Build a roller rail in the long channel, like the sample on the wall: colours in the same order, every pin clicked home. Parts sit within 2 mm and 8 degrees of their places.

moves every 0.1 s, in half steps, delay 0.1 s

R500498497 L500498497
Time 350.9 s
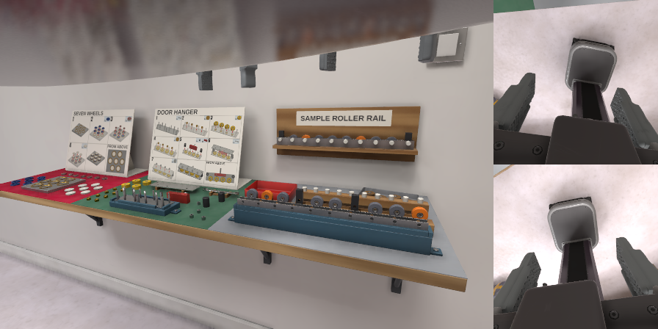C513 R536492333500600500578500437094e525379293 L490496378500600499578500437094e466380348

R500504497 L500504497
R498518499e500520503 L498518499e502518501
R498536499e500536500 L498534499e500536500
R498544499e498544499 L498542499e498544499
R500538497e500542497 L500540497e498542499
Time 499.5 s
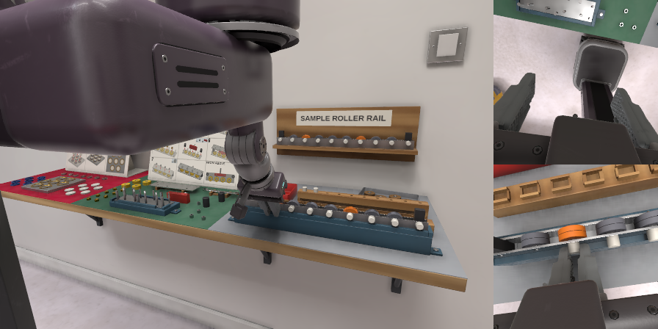C513 R513567408525579556592500460011e500453378 L423506427500600499592499460094e417390391

R502500504
R500500500
R498500496502500501500
hold
hold
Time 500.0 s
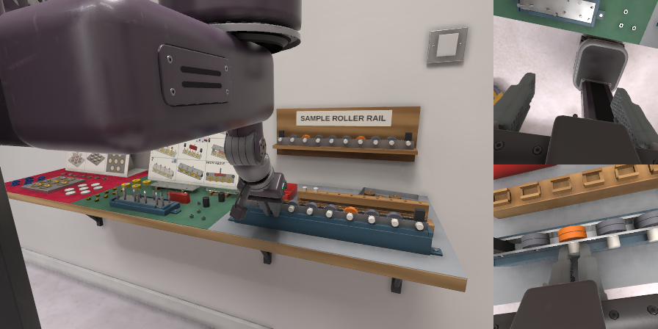C513 R513568408525578557592500460011e499453377 L424506428500600499592500460094e417390391

hold
hold
hold
Le502494507
hold
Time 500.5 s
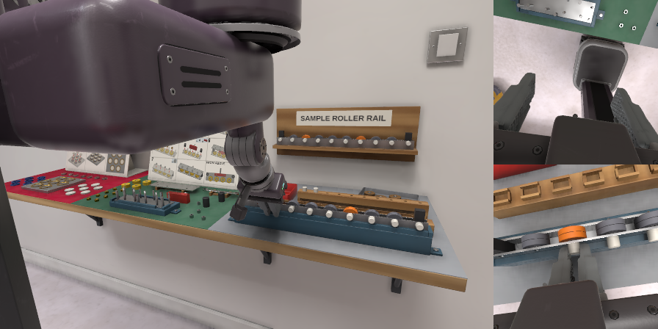C513 R513568408525578557591500460011e499453377 L424506428500600499592500460094e417390391

hold
R500498497
hold
hold
R500498497500500500511
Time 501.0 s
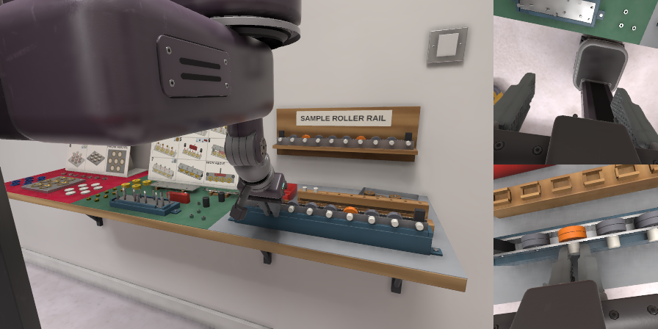C513 R513568408525578557592500460011e499453378 L423506428500600499592500460094e417389392

hold
hold
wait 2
R498496496
R498494493
R497490487
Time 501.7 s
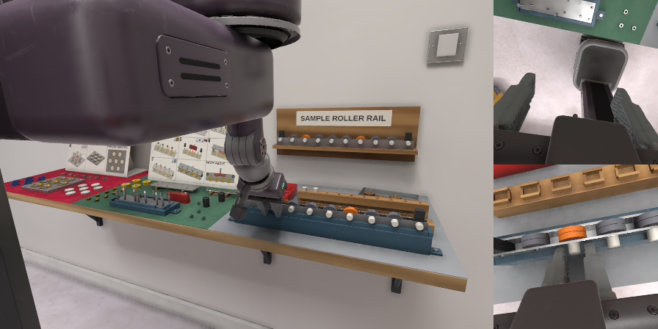C513 R513567407525578557592500460022e499453377 L423506428500600499592500460094e417389392

R496484483500494497500
R498476483496480489500
R506470487493462481500
R523464501490440468500
R537464515486420457500
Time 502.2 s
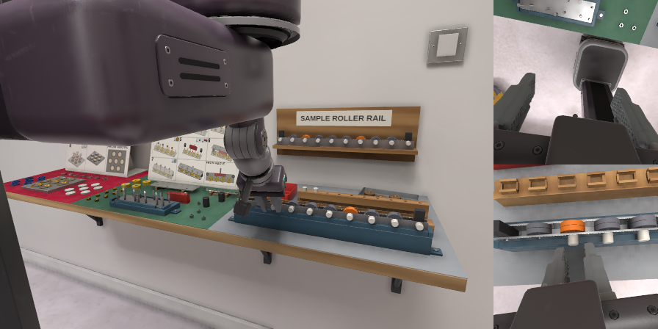C513 R513562404522578558596492474022e501448376 L423506428500600499592499460094e417389392

R550468531487408450500
R555470543492404447500
R560472553495404444500
R564476561497404441500
R564480569502404439500
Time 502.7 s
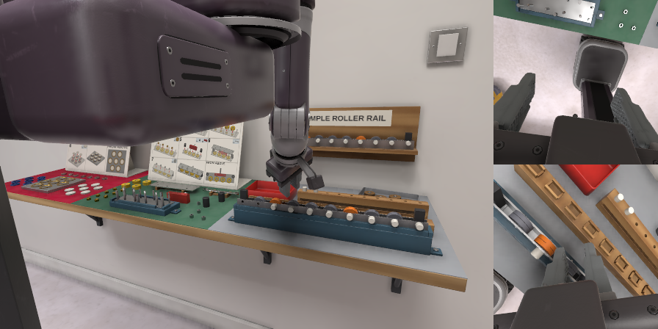C513 R525554414507577564571451550022e520441373 L424506428500600499592500460094e417389392

R562484573506404440500
R559490573509406440500
R552498569513408438500
R544504563517408436500
R533508554521410437500
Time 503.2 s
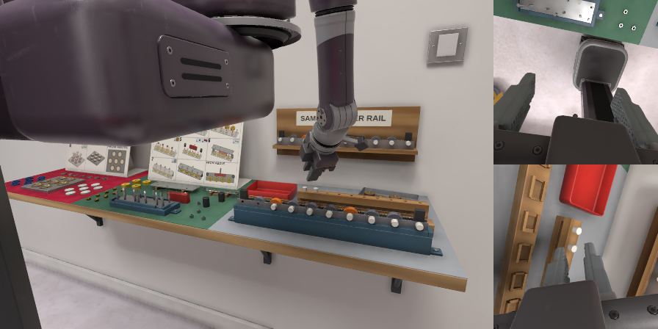C513 R540552432492573568486432572022e534445373 L424506428500600499592500460094e417389392

R522514545524412437500
R515520536528412435500
R505524522533416436500
R497524513534418437500
R491522505533430444500
